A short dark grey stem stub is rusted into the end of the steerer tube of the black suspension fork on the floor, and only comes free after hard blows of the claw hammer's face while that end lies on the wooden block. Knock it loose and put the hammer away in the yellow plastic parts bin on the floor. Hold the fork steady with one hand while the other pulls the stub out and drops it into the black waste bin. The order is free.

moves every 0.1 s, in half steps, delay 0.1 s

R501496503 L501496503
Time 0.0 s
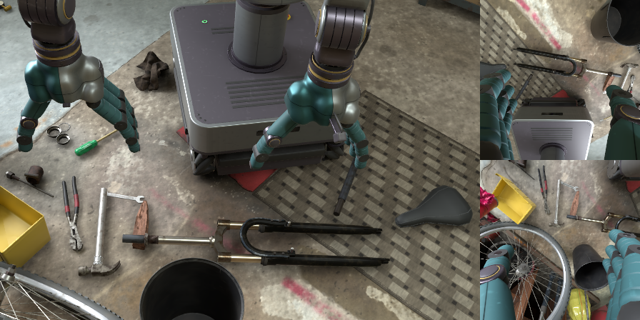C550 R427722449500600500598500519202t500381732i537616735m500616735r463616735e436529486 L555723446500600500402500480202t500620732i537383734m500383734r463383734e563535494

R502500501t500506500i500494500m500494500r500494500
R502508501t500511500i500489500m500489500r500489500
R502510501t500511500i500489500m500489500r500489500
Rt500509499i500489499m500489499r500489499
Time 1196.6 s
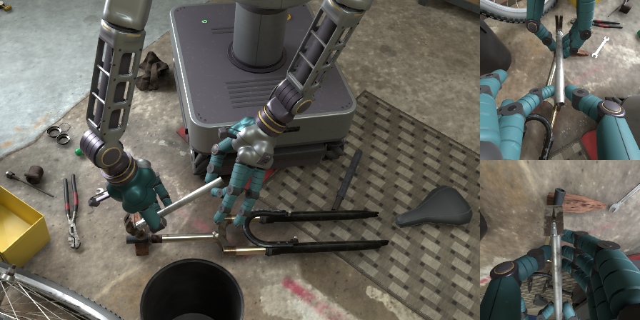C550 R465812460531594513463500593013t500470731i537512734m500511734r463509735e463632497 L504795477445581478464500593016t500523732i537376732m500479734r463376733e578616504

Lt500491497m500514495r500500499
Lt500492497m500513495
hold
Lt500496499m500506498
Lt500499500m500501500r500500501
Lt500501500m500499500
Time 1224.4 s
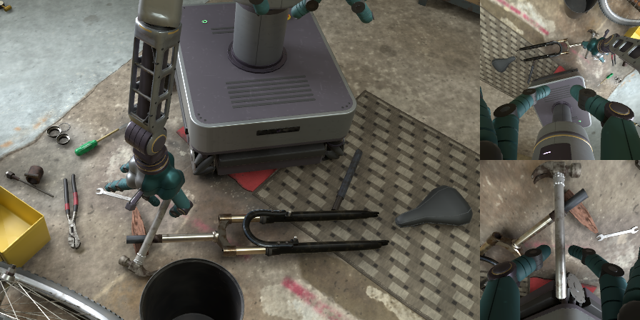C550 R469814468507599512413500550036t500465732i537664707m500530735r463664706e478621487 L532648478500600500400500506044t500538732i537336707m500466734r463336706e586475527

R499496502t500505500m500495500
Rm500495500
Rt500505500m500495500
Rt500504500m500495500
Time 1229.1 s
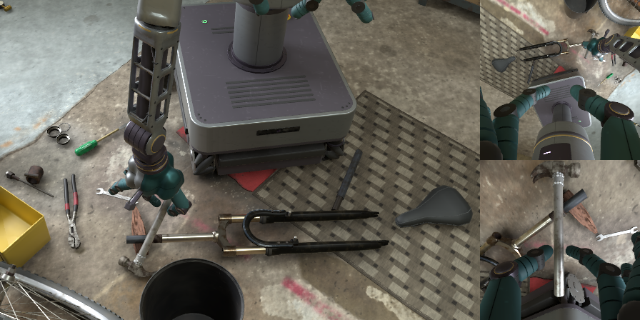C550 R468814468507599512413500550027t500470731i537654715m500526734r463653716e477621486 L532648478500600500400500506044t500538732i537336707m500466734r463336706e586475527

R501498503t500502500i500508493m500497500r500509493
Rt500505500m500495500
Ri500502498m500495500
Rt500499500m500495500
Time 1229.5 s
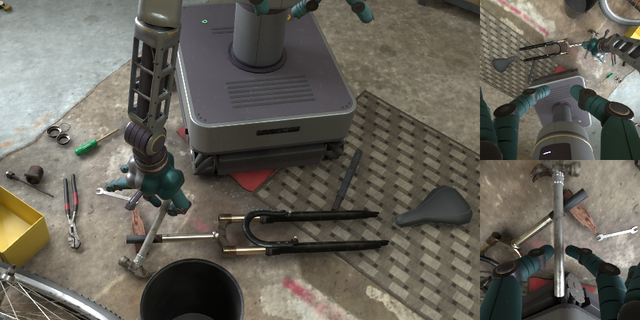C550 R468814468507599512413500550022t500473732i537663707m500523735r463663707e478621487 L532648478500600500400500506044t500538732i537336707m500466734r463336706e586475527

Rt500498500m500495500
Rt500504499i500498502m500494498r500499501
Rt500514496i500491507m500485494r500493506
Rt500521492i500490508m500476488r500490508
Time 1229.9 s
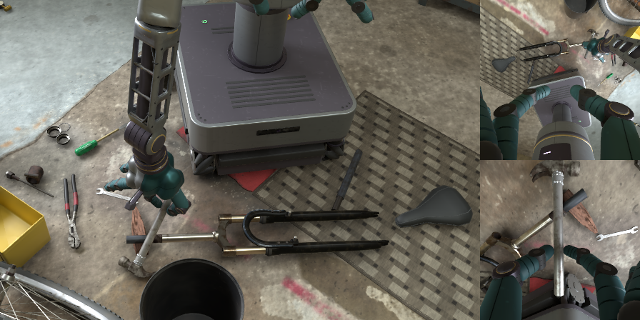C550 R468814468507599512413500550019t500473732i537664707m500520735r463664707e477621487 L532648478500600500400500506044t500538732i537336707m500466734r463336706e586475527

Rt500520492i500490508m500474488r500490508
Rt500520492i500490508m500473487r500490508
Ri500490507m500473488r500490507
Ri500489507r500489507
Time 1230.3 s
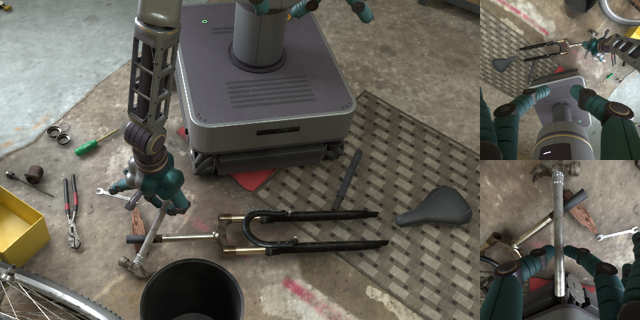C550 R468814468507599512413500550016t500475731i537651717m500519734r463652717e477621487 L532648478500600500400500506044t500538732i537336707m500466734r463336706e586475527

Ri500489507r500489507
Rt500518493i500490506m500474488r500490506
Rt500509497i500498501m500487495r500498501
Rt500499500i500506496m500500501r500506496
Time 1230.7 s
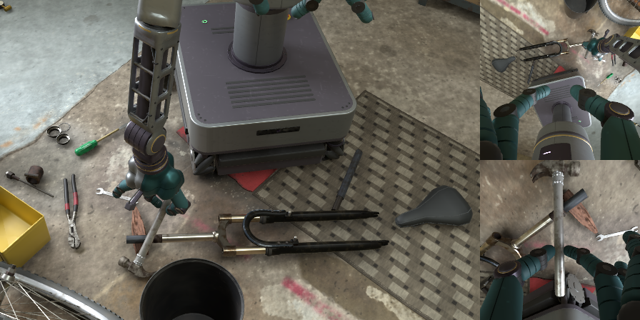C550 R468814468507599512413500550016t500475731i537638725m500519734r463638725e477621487 L532648478500600500400500506044t500538732i537336707m500466734r463336706e586475527

Rm500501500
Rt500498500m500501500
Rt500498499m500502499r500502499
Rt500497499m500503499
hold
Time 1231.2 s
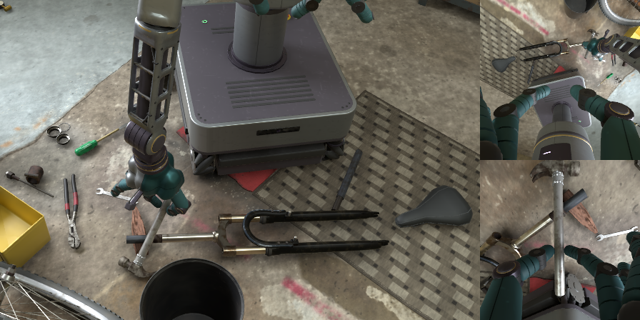C550 R468814468507599512413500550021t500472732i537645721m500522735r463646721e477621487 L532648478500600500400500506044t500538732i537336707m500466734r463336706e586475527

Rt500498500i500504498m500504500r500503498
R502498501t500500501i500511492r500510493
R501498503t500498501i500518486m500501501r500518486
R501498503t500503501m500496501
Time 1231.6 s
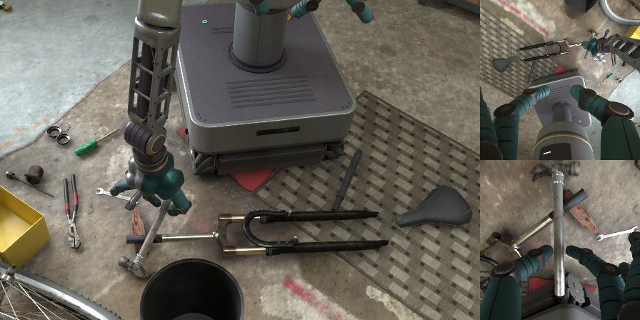C550 R468814468507599512413500550027t500470731i537649718m500525734r463649719e477621487 L532648478500600500400500506044t500538732i537336707m500466734r463336706e586475527

Rt500504500m500496500
Rt500505500m500494500
Rt500505500m500494500
Rt500499500
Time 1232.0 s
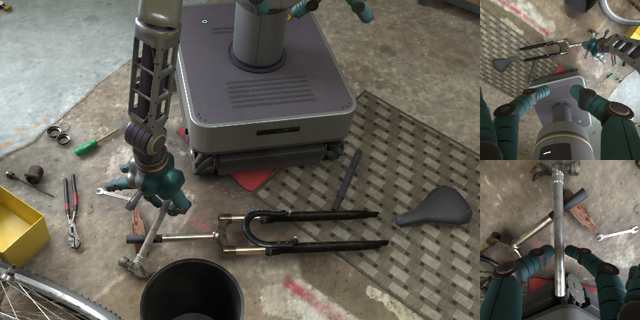C550 R468814469507599512413500550021t500473732i537663707m500522735r463664707e478621487 L532648478500600500400500506044t500538732i537336707m500466734r463336706e586475527

Rt500504498i500499502m500493497r500498501
Rt500512495i500494505m500483492r500492507
Rt500520492i500490508m500474487r500490508
Rt500520492i500490508m500474487r500490508
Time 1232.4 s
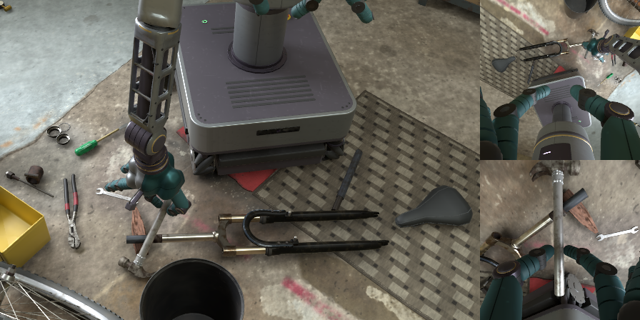C550 R468814469507599512413500550018t500473732i537663708m500519735r463661709e478621487 L532648478500600500400500506044t500538732i537336707m500466734r463336706e586475527

Ri500490508m500473488r500490508
Ri500490507r500490507
Rt500519493i500489507r500489507
Ri500489507r500489507
